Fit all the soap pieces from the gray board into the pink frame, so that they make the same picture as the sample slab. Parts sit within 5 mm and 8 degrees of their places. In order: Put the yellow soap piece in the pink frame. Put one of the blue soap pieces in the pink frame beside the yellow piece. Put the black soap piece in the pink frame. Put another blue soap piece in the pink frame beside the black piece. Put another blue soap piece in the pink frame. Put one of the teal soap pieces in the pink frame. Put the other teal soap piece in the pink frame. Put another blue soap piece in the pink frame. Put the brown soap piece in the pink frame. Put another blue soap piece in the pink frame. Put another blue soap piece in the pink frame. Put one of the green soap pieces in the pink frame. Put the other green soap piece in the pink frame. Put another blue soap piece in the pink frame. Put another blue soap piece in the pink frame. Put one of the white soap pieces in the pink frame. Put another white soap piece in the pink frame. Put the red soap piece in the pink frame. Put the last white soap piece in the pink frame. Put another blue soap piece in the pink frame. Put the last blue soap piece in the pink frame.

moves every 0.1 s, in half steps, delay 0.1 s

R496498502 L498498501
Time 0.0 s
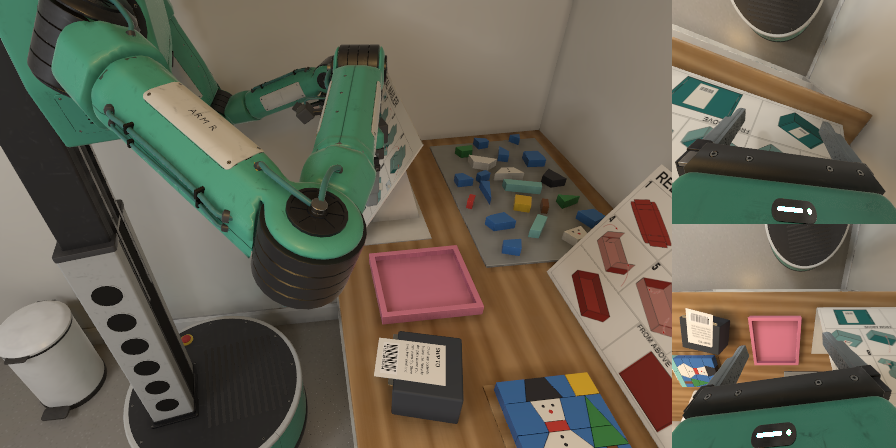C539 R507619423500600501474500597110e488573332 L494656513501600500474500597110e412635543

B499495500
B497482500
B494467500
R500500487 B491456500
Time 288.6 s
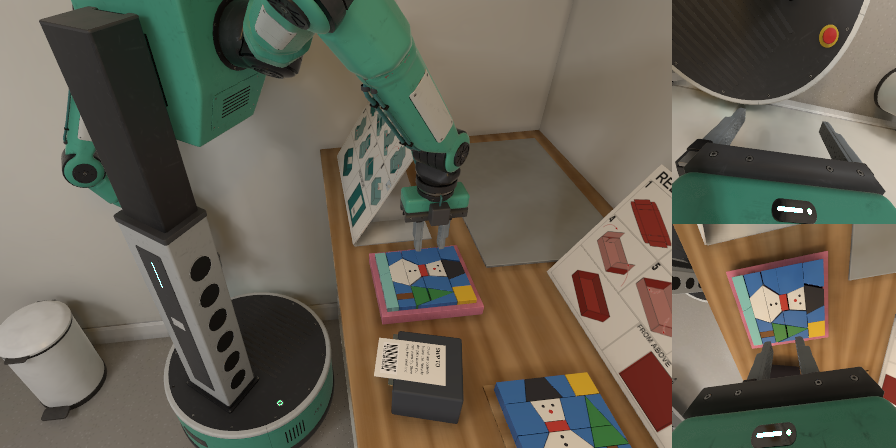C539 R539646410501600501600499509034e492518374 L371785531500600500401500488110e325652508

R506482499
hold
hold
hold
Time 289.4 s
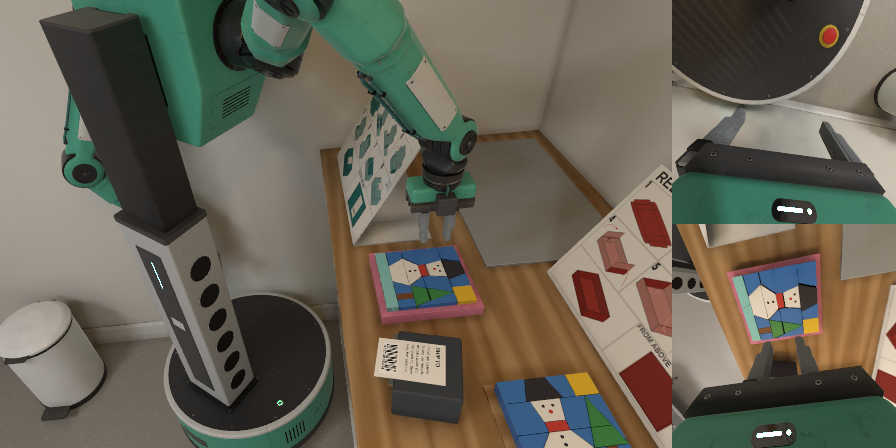C539 R541643410500600501600499509034e491517374 L371785531500600500401500488110e324652508

hold
hold
hold
hold
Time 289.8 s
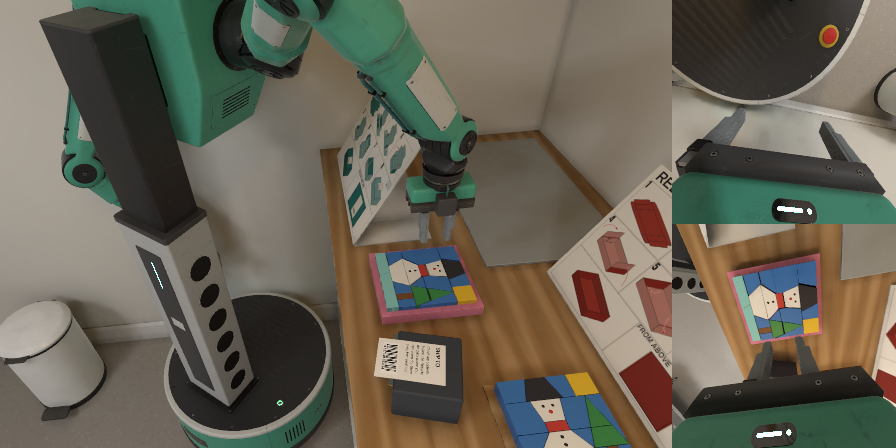C539 R541643410500600501600499509034e491518374 L371785531500600500401500488110e324652508

done
